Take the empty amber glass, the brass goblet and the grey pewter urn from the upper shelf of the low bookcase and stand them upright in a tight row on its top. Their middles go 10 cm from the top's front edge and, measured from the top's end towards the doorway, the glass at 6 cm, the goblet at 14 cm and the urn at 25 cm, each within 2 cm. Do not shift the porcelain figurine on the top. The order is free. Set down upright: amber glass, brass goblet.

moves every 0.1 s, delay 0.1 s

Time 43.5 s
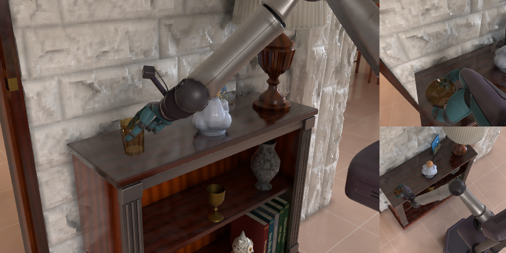C522 R455593481429570500501500600051t515514624i523579625m506581625r490543556l478542551e559498457

R477520505
R490520503
R497515502
R500510501500500500500
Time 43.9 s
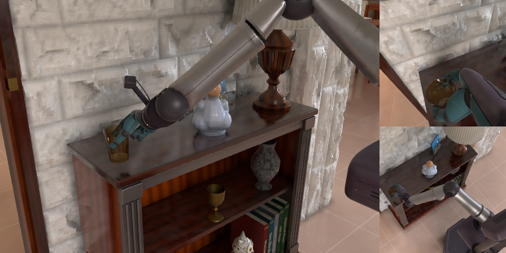C522 R446600483429570500501500600051t515514624i523579625m506581625r490543556l478542551e551507458

R502508500
R502505500
hold
hold
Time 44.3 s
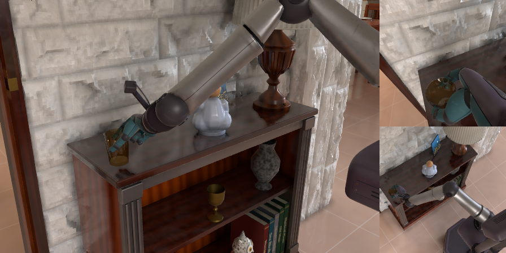C522 R446602483429570501501500600051t516514624i523579625m506581625r490543556l478542551e550509458

Rt499517497i500493499
hold
R501499500500500500500
hold
hold
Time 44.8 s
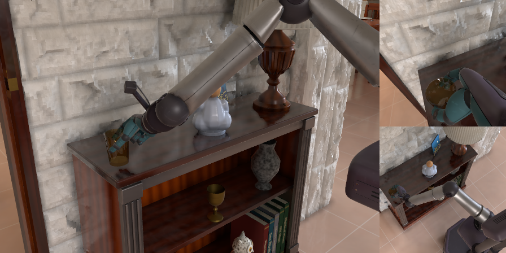C522 R446602483429570501501500600051t515514624i524578625m506581625r490543556l478542551e550509458

hold
R501498500
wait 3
Rt501517498
R502499500t500508500i500497500m500496500
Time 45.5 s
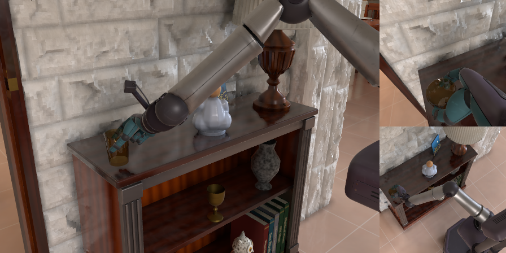C522 R446602483429570500501500600051t514514624i524578625m506581625r490543556l478542551e550509458

Rt500499500i500501500m500501500
Rt500498500i500502500m500502500
Rt500496500i500504500m500504500
Rt501489500i500512500m500511500r500499502l500499502
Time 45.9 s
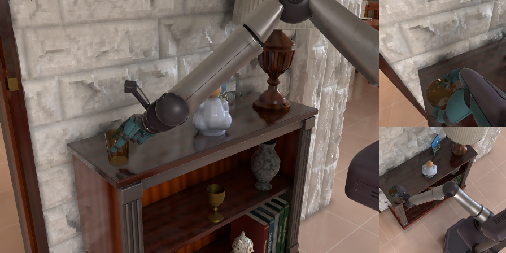C522 R446602483429570501501500600055t514512624i524580625m506583625r490543556l478542551e550509458

Rt501489500i500512500r500499504l501498503
Rm500506500r500497505l501498506
Rt500498500r500499506l500500504
Rl500500503
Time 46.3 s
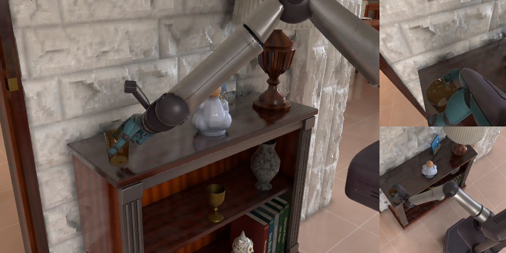C522 R446602483429570501501500600077t515501624i524592625m506593625r490540561l479540556e550509458

Rr500501503l500500502
R506499499r500500502
R514499499
R526496500l500499501
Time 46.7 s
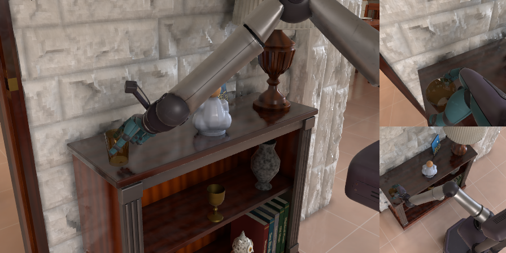C522 R447602483429570501501500600077t515501624i524593625m506593626r490541565l478540558e550509458

R538493500t500499500r500500501
R547491499500501500500t500494500i499506500m500506500
R554492497500502500500
R559495494500503501500i500504500
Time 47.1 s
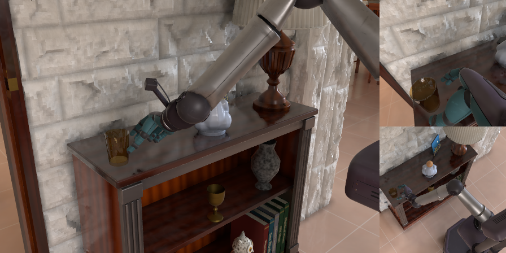C522 R460600482429570501501500600084t515497624i524597625m506596626r490540566l478539559e556502459

R563497492500504501500
R565499491500504502500
R566500491500505502500
R567503493500505502500
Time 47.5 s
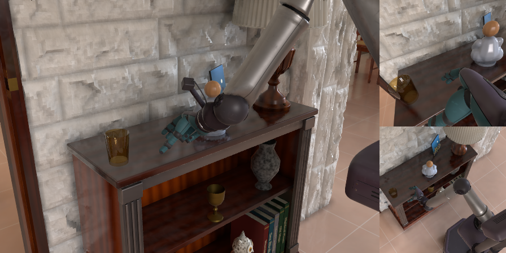C522 R482599479428569504506500600089t515495624i524599625m506599626r490540566l478539559e565492457

R566507496501505502500
R564514502501505502500
R561521509500505502500
R556529516500505502500
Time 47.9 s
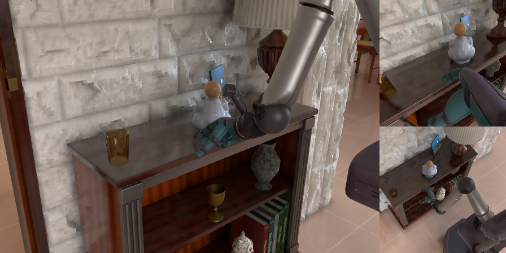C522 R505602479426567510512499599089t515495624i524599625m506599626r490540566l478539559e571488457

R550535522500505502500
R545540526500505502500
R541542528500505502500
R540544530500505502500
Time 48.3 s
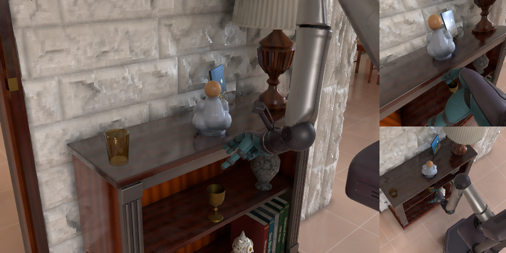C522 R523615487426565514518499598089t515495624i524599625m506599626r490540566l478539559e566497467

R539544530501505502500
R539544531501505502500
R539544530500505502500
R539544531500505502500
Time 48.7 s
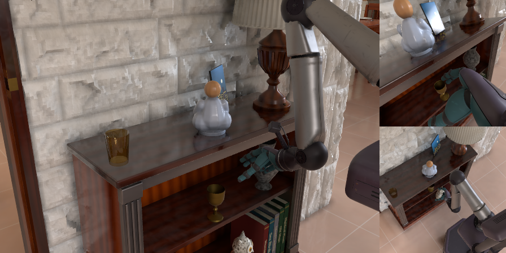C522 R536631498425563519524499597089t515495624i524599625m506599626r490540566l478539559e561515481

R539544530500505502500
R537544531501505502500
R534545532501505502500
R523547533500505502500
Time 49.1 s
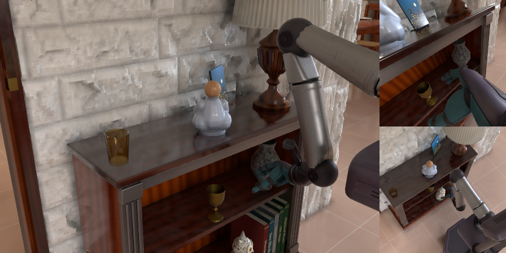C522 R550647509425561524530500595089t515495624i524599625m506599626r490540566l478539559e563534493

R507548535500505501500
R488543533
R471535529500502500500e495524498
R465525522e490516493
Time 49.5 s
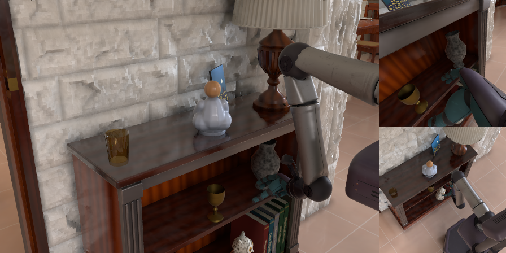C522 R551664521425560527534500594089t515495624i524599625m506599626r490540566l478539559e567551500

R468517515
R479509509
R489503503
hold
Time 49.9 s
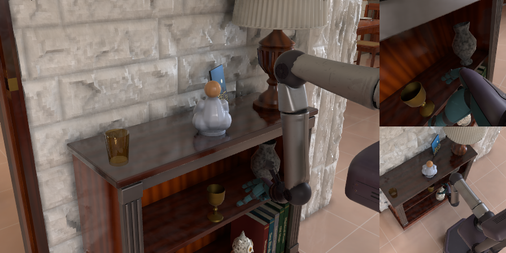C522 R540670527425560528535500594089t515495624i524599625m506599626r490540566l478539559e564555498

R500499500
hold
hold
R496501502
R487502505
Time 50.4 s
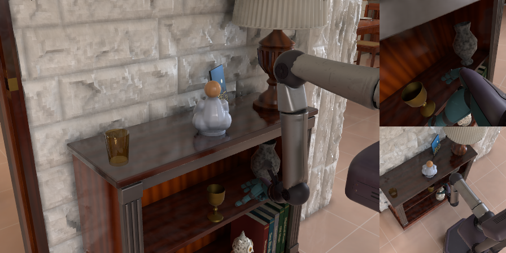C522 R540670527425560528535500594089t515495624i524599625m506599626r490540566l478539559e563555497

R477504508
R470505511t500502500i500498500m500499500
R465507512t500506500i500494500m500495500
R463507513
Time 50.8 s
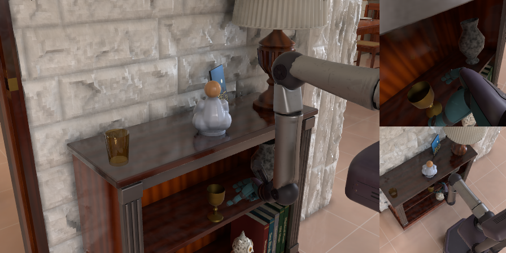C522 R531672530425560528535500594086t515496624i524597625m506598625r490540566l478539559e562556496

R466506512t500505500i500495500m500495500
R472505511t500504500i500496500m500495500
R481503507t500504501m500499500
R491501504t500511500i500494500m500496499r500500498l501501499
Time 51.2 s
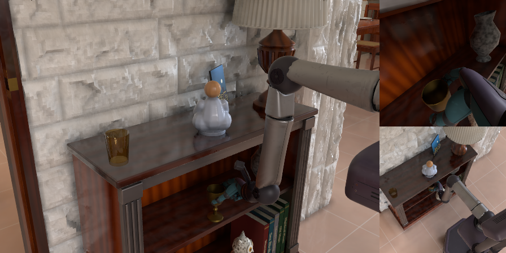C522 R520674535425560528535500594073t515503624i524590625m506591625r490540566l478539559e559558494

Rt500501500i499500500m500499500r499500500l501500500
R500499500i500498500m500499500
Rt500503500i500495500m500495500r500500501
Rt500503500i500495500m500495500
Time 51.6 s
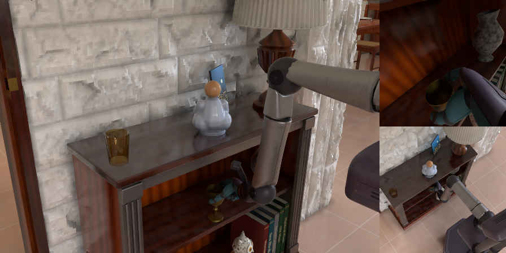C522 R518674535425560528535500594068t515506625i524587625m506590625r490540566l479539559e559559494

Rt500504500i500495500m500495500
Rt500503500i500499500m500495500
Rt500503500i500501500m500495500
Rt500503500i500501500m500495500
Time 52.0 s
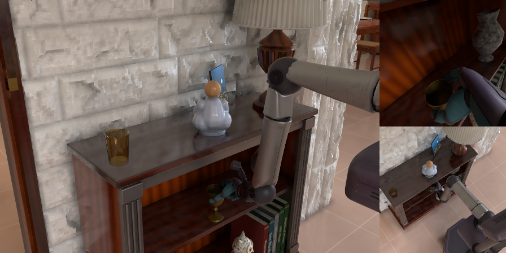C522 R518674535425560528535500594057t515511625i524583625m506583625r490540566l479539559e559559494

Ri500498500m500498500
Rt501511499i500493500m500495499r500500498l500501498
Rt501518497i499490499m500492498r500500497l500500497
Rt501520497i499490499m500490498r500500497
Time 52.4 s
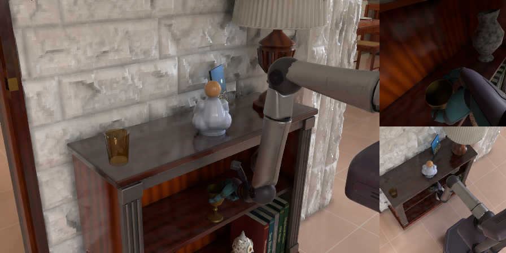C522 R518674535425560528535500594054t515512625i524582625m506582625r490540565l479539558e559559494

R501497500t501521497i499489499m500488498r500500497l501500498
R501494500r500500497l501501498
R502490500r500500497l501501498
R503487499r500500497l500500498
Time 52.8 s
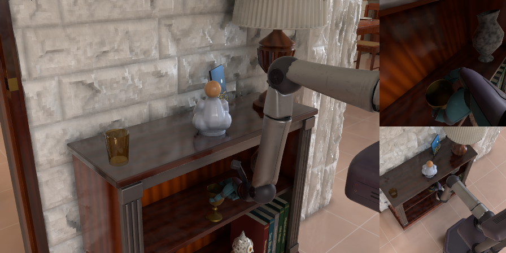C522 R518673535425560528535500594053t514513624i524581625m506581625r490540561l479540555e559558494

R503488499l500500498
R502492499r500501497l500500498
hold
R501498500
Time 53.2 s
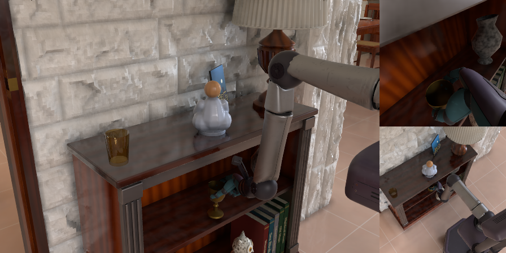C522 R519670535425560528535500594053t514513624i524580625m506581625r490541558l479540553e559555494

Rr499501499l500501499
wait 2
R509498497t502521497r500501499l500501499
R518498494
R532497489
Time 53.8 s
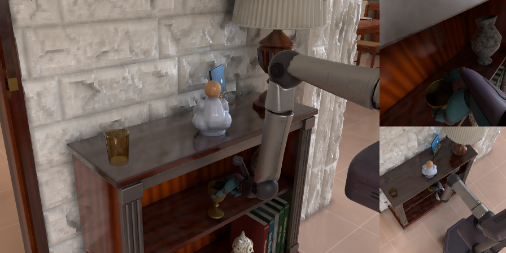C522 R520670535425560528535500594053t514513624i524580625m506581625r490542556l478541551e559555494

R542495485
R552493481500499500500e510499508
R558492479500498500500e510499508
R559488477500497501500e513500510
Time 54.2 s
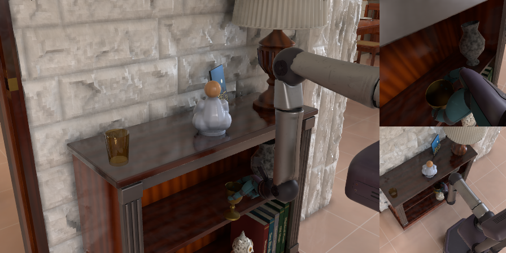C522 R536668529425560527534500594053t514513624i524580625m506581625r490542556l478542551e563553497

R555483475500496501500
R539469474500495501500
R521457473500495500500
R500447474500496500500
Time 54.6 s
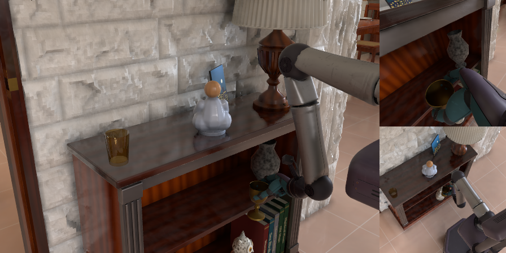C522 R553661520424560524530500595053t514513624i524580625m506581625r490542556l478542551e567551500

R486444476500496500500
R477443478500496501500e494441476
R476443479500496501500
R475443479500496500500t503522497r500501500
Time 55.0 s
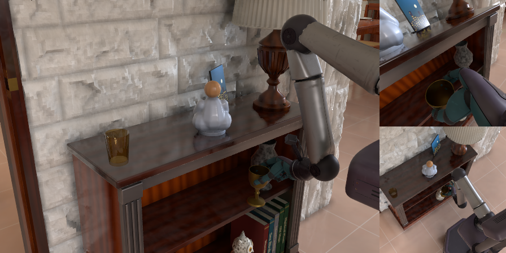C522 R548641511423560520525500597053t514513624i524580625m506581625r490542556l478542551e566532495

R476442479501496500500
R476443479500496500500
R476443479500496501500
R476443479500496501500
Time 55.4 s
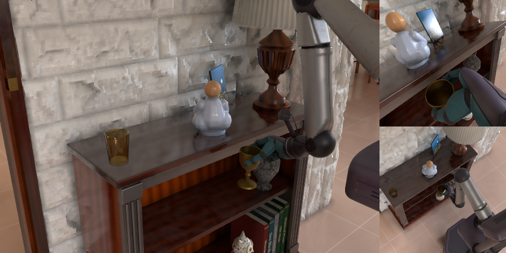C522 R539621504422560516521500598053t515513625i524580625m506581625r490543556l478542551e567509483

R476443479500496500500
R476443479500496500500
R474443480500496500500
R470446481500496500500
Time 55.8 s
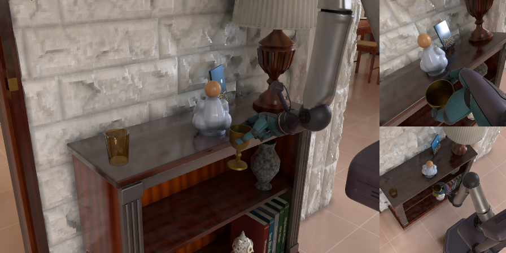C522 R530601496421560513516500599053t515513625i524580625m506581625r490543556l478542551e577488466

R463450484500496500500
R454459487500496501500
R447468492500496501500
R441481497500495500500
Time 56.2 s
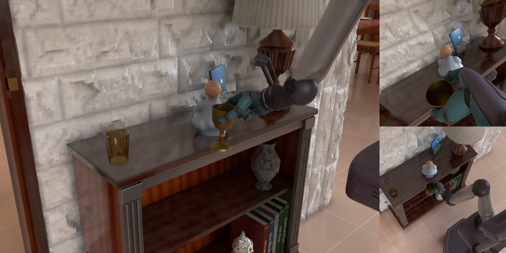C522 R515584491421560509512500599053t515513625i524580625m506581625r490543556l478542551e589476449

R438490502500495500500
R438498505500496500500
R438502507500497501500
R438504508500497501500
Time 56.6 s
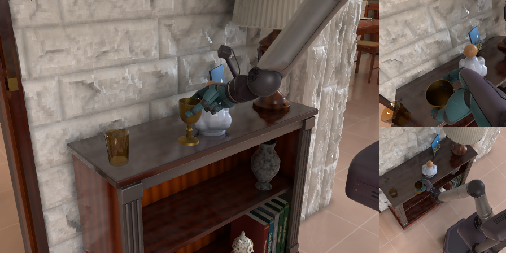C522 R493581492420560505506500600053t515513625i524580625m506581625r490543556l478542551e583479449

R439505508501497500500
R444506508501497500500
R452509506500497500500
R467515505t501521496
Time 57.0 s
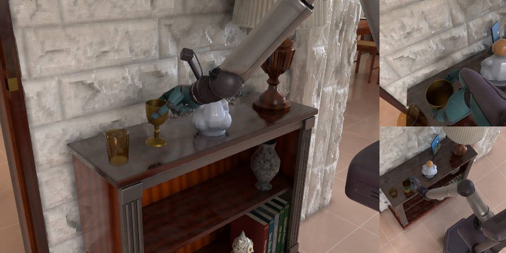C522 R471584494420560502502500600053t515513625i524580625m506581625r490543556l478542551e570487453

R481520504
R492519503
R497515502
R500510501
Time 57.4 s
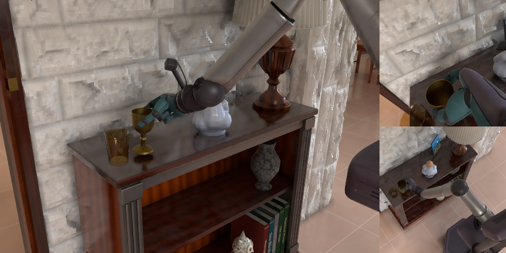C522 R463590495420560501501500600053t515513624i524580625m506581625r490543556l478542551e562494455

R502507500
R502504500
hold
hold
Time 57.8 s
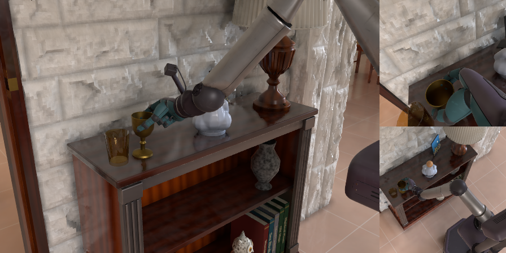C522 R463593496420560501501500600053t515513624i524580625m506581625r490543556l478542551e561496456

R502501500t500516498i499493499m500492498
Rt500505500i500497500m500497500
Rt500499500i500501500m500501500
Rt500497500i500503500m500503500
Rt499496500i500505500m500505500
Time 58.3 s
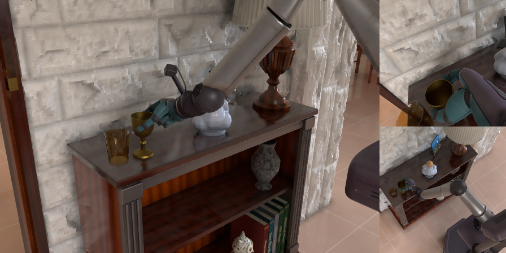C522 R463593496420560501501500600056t516511624i524582625m506582625r490543556l478542551e560496457

Rt499487500i499513500m500513500r500498503l500498504
Rt499490500m500510500l500499503
Ri500506500r500498507l501498506
R502498500t500499500r500500504
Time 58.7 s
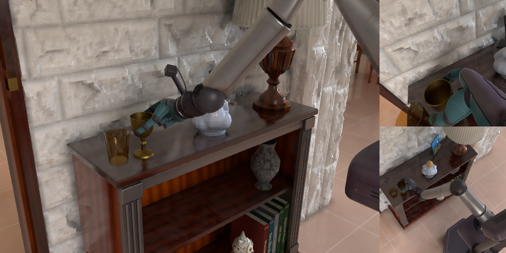C522 R463593496420560501501500600079t515500625i523594625m506594625r490541559l478540554e560496457

R509497500i500499500r500500503l500500503
R518495500m500499500r500500502l500500502
R531493500r500500502
R541492500t500496500i500505500m500505500r500500502
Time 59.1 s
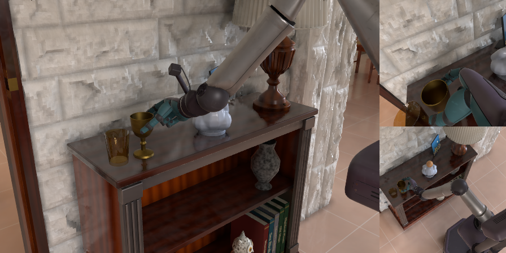C522 R467593496420560501501500600079t515500625i524594625m506594625r490541564l478539558e562495457

R549492498501502502500m500505500l501500501
R554494496502505503500i500503500r500499501
R559497492502507504500t500499500r500499501l500500501
R562499491502509505500e514487491
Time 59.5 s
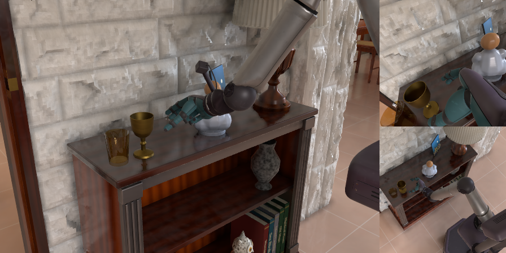C522 R484590495419559505505499600087t515496625i524598625m506598625r490540565l479539559e570489457

R564500490503511506500e510490491
R565501491503512506500
R565503493503512506500
R565507498503512507500
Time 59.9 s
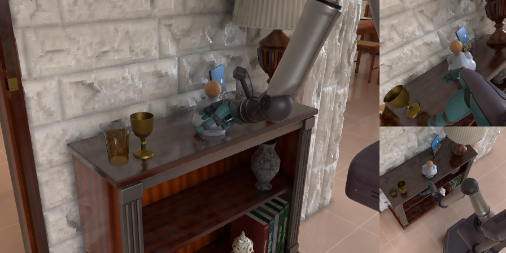C522 R507590492417553517518496598088t515495625i524598625m506598625r490540566l478539560e575484454

R563512505504512507500
R561517512504512507500
R556522519504512507500
R552526526503513507500
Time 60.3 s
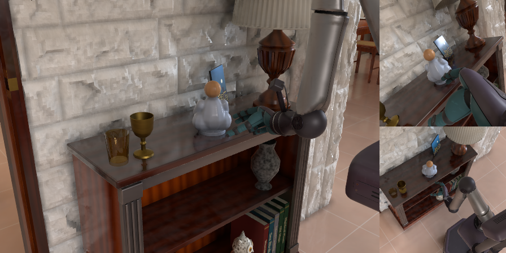C522 R529594494416545532532494594088t515495625i524598625m506598625r490540566l478539560e571488458

R548530530503512507500
R546531533503512506500
R545532534503512506500
R544532534504512506500
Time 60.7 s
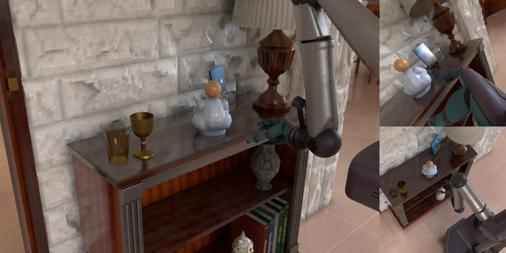C522 R546605506419537546547494588088t515495625i524598625m506598625r490540566l478539560e562504471

R544532534504511506500
R544532534503511506500e501553536
R544532534503511506500
R544532534503512506500
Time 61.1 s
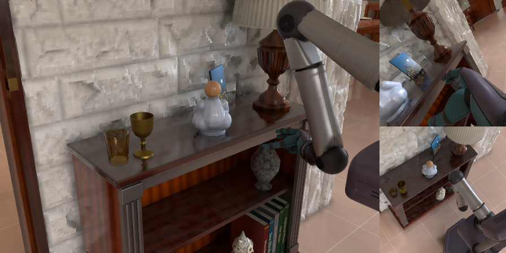C522 R561616518424529558559494581088t515495625i524598625m506598625r490540566l478539560e560524486

R543532535503512506500
R543532535503512506500
R543532535503512506500
R542532535503512506500
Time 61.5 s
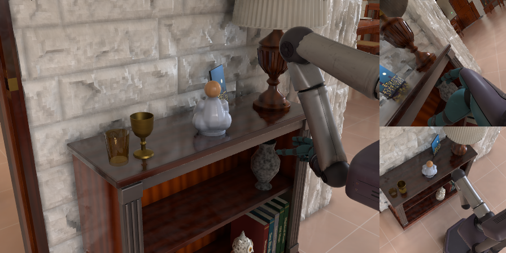C522 R577628531431520569570496571088t515495625i524598625m506598625r490540566l478539560e566540497

R538533537503512506500e524536519
R531534541503512506500
R519533546502510505500
R506531550501507504500
